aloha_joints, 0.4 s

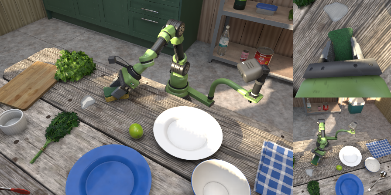R joints -9 15 99 -61 44 -120, 393 -23 29, 63 -37 -68, -51 -86 0, 46. Camera 789 566 626, -52 -53 -67, -72 70 0
[-0.153, 0.260, 1.724, -1.060, 0.767, -2.089, 0.49]

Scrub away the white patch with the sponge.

[0.005, 0.238, 1.741, -1.054, 0.764, -2.094, 0.48]
